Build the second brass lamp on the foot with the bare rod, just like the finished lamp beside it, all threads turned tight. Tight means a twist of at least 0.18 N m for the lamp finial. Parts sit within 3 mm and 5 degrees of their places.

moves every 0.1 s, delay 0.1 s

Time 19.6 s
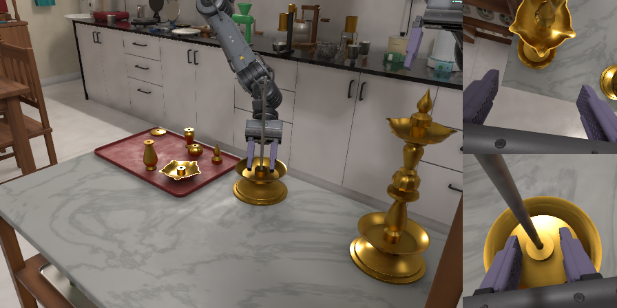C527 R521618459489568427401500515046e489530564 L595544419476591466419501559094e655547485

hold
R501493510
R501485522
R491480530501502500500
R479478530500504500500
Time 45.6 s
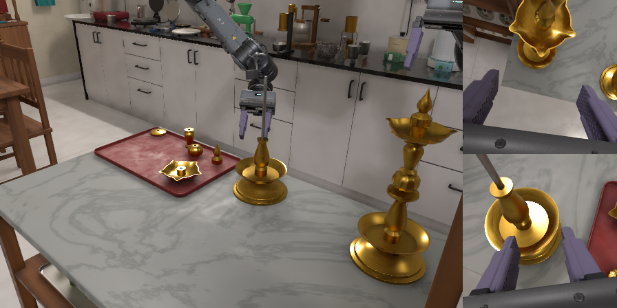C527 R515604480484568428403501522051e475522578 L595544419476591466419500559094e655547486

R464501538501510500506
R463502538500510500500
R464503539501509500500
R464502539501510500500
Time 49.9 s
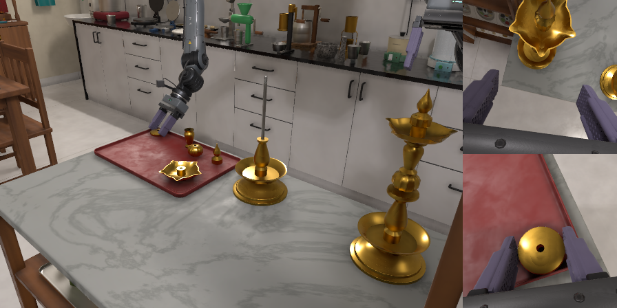C527 R438629547447572455435500576054e469510614 L595544419476591466419501559094e655547485

R511467486500497500500
R522467475500494500500
R528469469499493500500
R530471468499493500500
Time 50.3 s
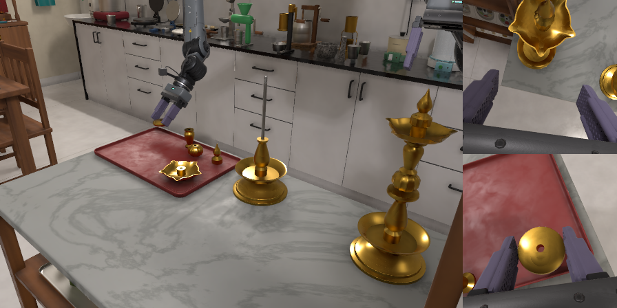C527 R445615539449572452431500572054e467503618 L595544419476591466419500559094e655547485

R529471468500493500500e495492495
R529471468500493500500e495493493
R529471468500493500500e496495492
R530472469500493500500
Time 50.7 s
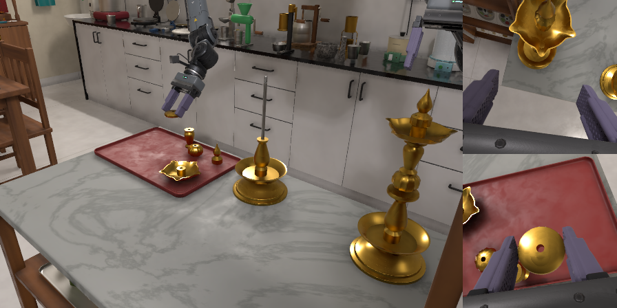C527 R456604527454572447425500566054e465500616 L595544419476591466419501559094e655547485

R530471468499493500500
R530472467499493500500
R530472467500492500500
R530471468500492500500
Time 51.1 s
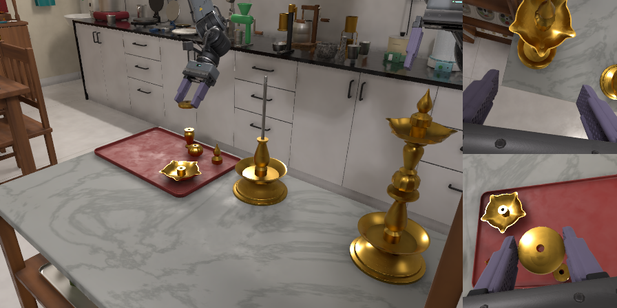C527 R472590511461571442417500556054e463499610 L595544419476591466419501559094e655547486

R530471469500493500500
R530471469500493500500e495498476
R530471467500493500500
R529471468500493500500
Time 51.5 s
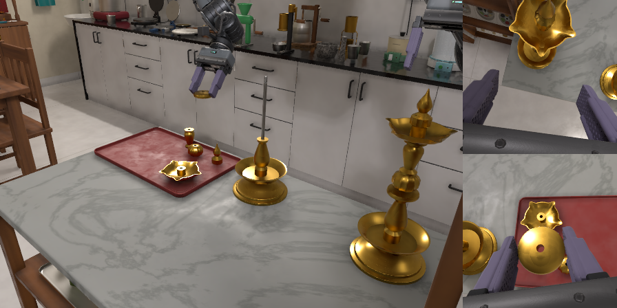C527 R485577497467571438411499546054e462499600 L595544419476591466419501559094e655547485

R530471469500493499500
R530472469500493499500
R530471468500493500500
R530471468500493500500
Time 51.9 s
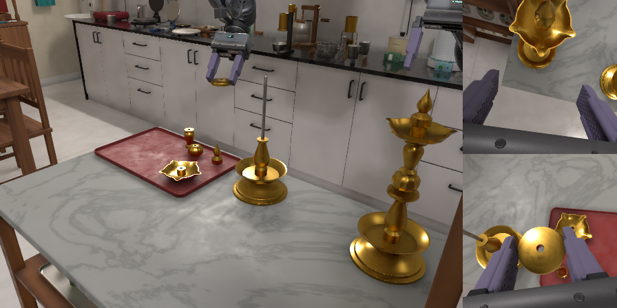C527 R498565483475572435407500536054e462501585 L595544419476591466419501559094e655547485

R530472468500493500500
R530473468500493500500e510498454
R531477468500492500500e511495456
R531484469500491500500
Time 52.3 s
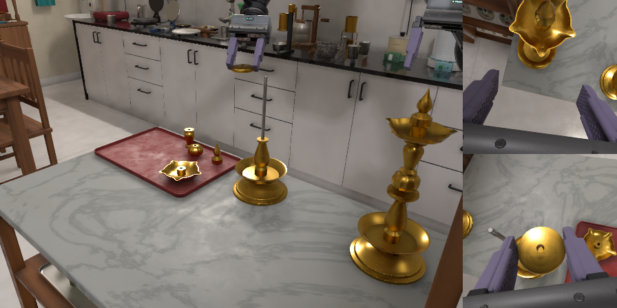C527 R510554470481571433404500527054e465502570 L595544419476591466419501559094e655547485

R525498476500492500500
R516508483500494500500
R508508492499496500500
hold
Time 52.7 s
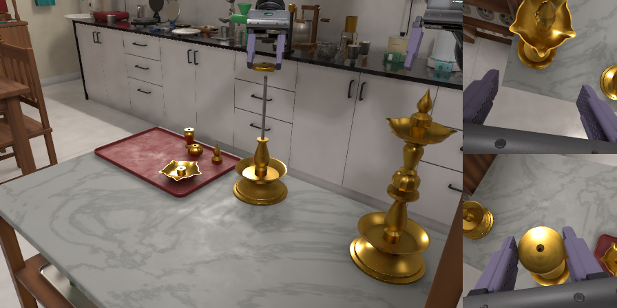C527 R521553458489572431401500515054e470502558 L595544419476591466419501559094e655547486

hold
hold
R500502501
R500506501
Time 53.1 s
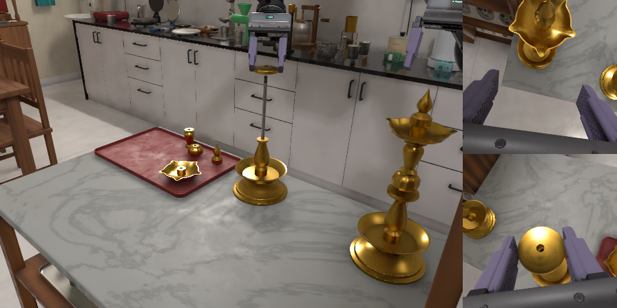C527 R521553458490571430401500514054e469502559 L595544419476591466419501559094e655547486

R499508500
R499510500
R500519500
R500529500
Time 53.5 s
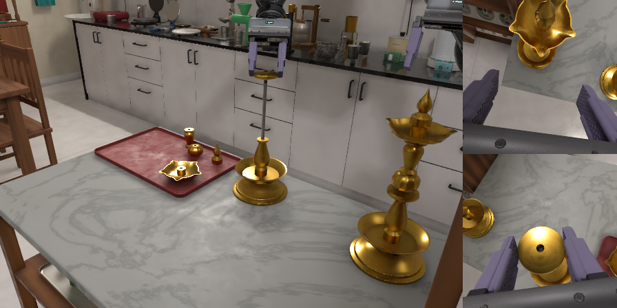C527 R521557458490571430401500514054e470504560 L595544419476591466419500559094e655547486

R500537501
R500541501500500500500
R500542501
R500542500
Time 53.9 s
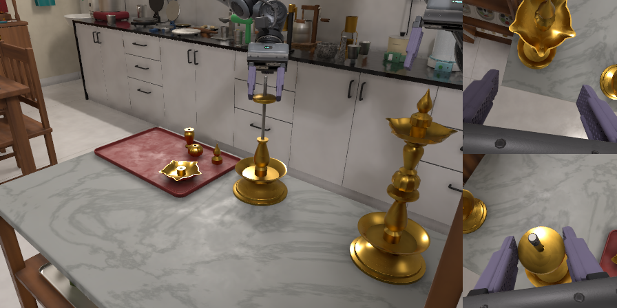C527 R521575458490572431401500515054e472509561 L595544419476591466419501559094e655547486

R500539500
R500534501
R500525501
R500516500500500500512
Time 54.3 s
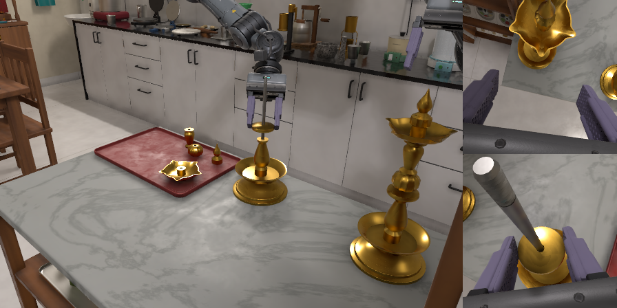C527 R521589458490571431401500515054e475512560 L595544419476591466419501559094e655547486

R500507500
hold
hold
hold
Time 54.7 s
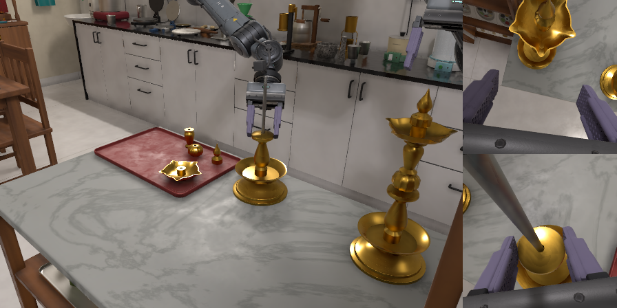C527 R521593458490571431401500514059e476514559 L595544419476591466419501559094e655547486

hold
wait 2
R502492512
R501484524500501500497
R492485535501505500500
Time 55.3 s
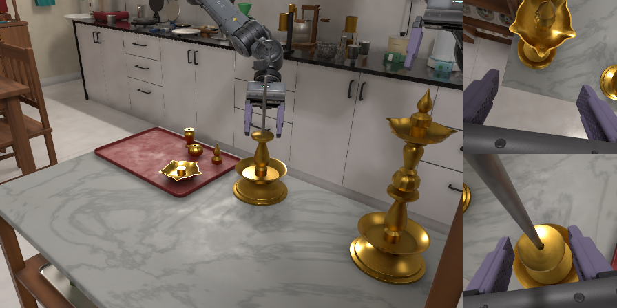C527 R521591462490571431401500515066e473512563 L595544419476591466419501559094e655547486

R483491539502510499500
R474502536502514498500
R466511529503517498494
R463515526503518499500
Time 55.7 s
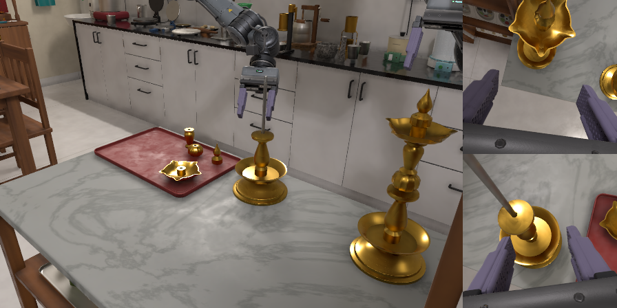C527 R514588476482573434404501528063e469511573 L595544419476591466419500559094e655547486

R463517526503518499497
R463520528503518498500
R462523529503518498500
R462526529503518499500
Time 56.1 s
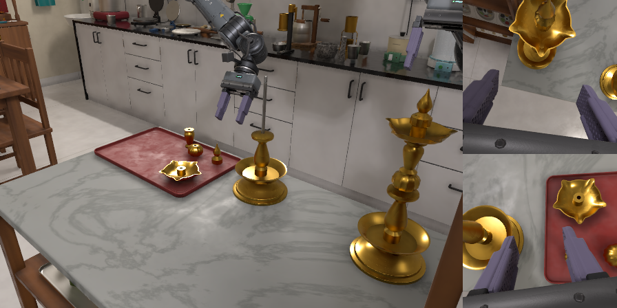C527 R496597490465577447417502556054e468513586 L595544419476591466419500559094e655547486

R463529529503517499497
R464531528503516499500
R466531526502515499500
R473526521502512499500
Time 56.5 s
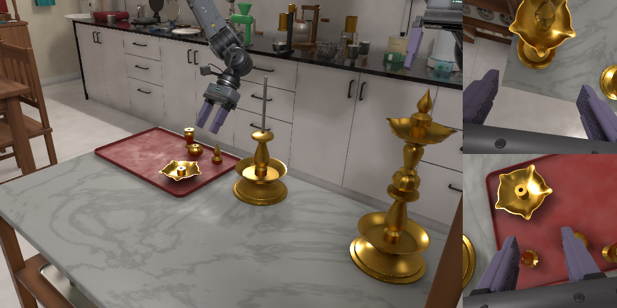C527 R480610503455580460435501576051e470517592 L595544419476591466419500559094e655547486

R481519515502508499500
R491510507
R498503502500501500500
R500500500
